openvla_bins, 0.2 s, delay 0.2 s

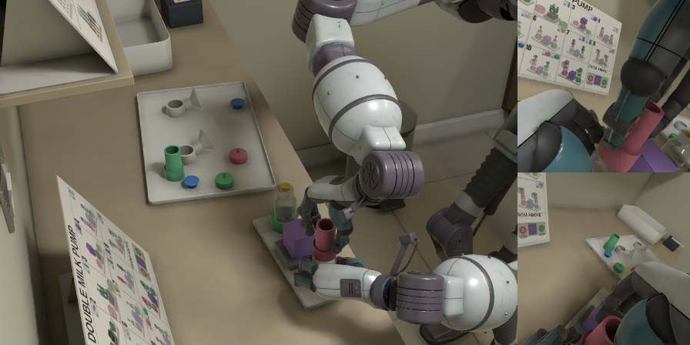R 129 121 1524, -3 76 65, -61 -52 59, 44, tips 21 26 153, 34 90 154, 9 90 155. L 132 183 1569, -14 -12 98, 98 -11 13, 41, tips 21 -27 153, 34 -89 155, 8 -89 154. Base. Camera 1213, -1 -77 -64

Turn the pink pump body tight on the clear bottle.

128 128 129 128 68 77 94 128 128 128 128 128 128 128 128 128 128 128 128 128 128 128 56 128 128 128 128 128 128 128 128 128 128 128 128
